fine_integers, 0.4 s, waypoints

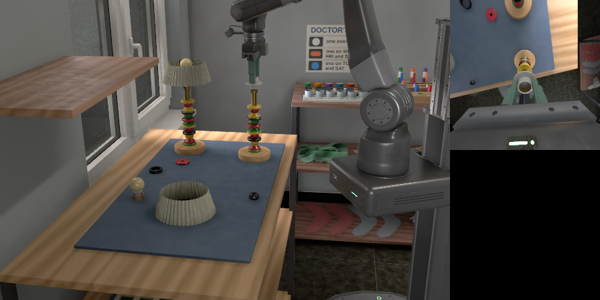R 321 -404 288, 0 0 -100, -57 -82 1, 29. Base. Camera 838 1338 699, -22 -91 -34, -97 24 -2
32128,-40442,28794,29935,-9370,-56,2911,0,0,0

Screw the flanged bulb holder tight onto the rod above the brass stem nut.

32093,-40384,28632,29936,-9459,-71,4111,-23,-7,0
